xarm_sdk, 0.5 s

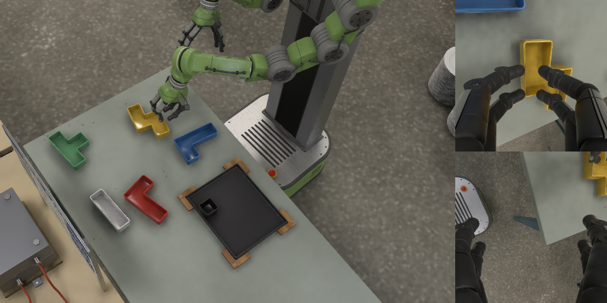R 341 -172 992, 37 21 -91, 90 -31 29, 126, tips 18 -74 147, 18 74 147, -18 74 147, -18 -74 147. L 586 -75 924, 33 -9 -94, 91 -25 34, 16, tips 18 16 147, 18 -16 147, -18 -15 146, -18 15 146. Base. Camera 1223 781 2512, -38 -33 -86, -74 67 7
right.set_servo_cartesian([340.6, -172.0, 991.9, 162.0, -17.6, 76.8])
right.set_gripper_position(850)
right.move_thumb(18.4, -73.8, 146.7)
right.move_index(18.4, 73.6, 146.7)
right.move_middle(-18.4, 73.6, 146.7)
right.move_ring(-18.4, -73.6, 146.7)
left.set_servo_cartesian([585.8, -74.6, 924.2, 160.2, 0.0, 74.5])
left.set_gripper_position(108)
left.move_thumb(18.4, 16.0, 146.8)
left.move_index(18.4, -16.0, 146.6)
left.move_middle(-18.4, -15.3, 146.1)
left.move_ring(-18.4, 15.3, 146.1)
base.move(0.0, 0.0, 0.0)

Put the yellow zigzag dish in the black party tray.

right.set_servo_cartesian([340.7, -172.1, 991.7, 161.9, -17.6, 76.9])
left.set_servo_cartesian([585.9, -74.6, 887.2, 160.2, 0.1, 74.6])
left.set_gripper_position(111)
left.move_index(18.4, -16.3, 146.7)
left.move_middle(-18.4, -15.7, 146.2)
left.move_ring(-18.4, 15.7, 146.2)
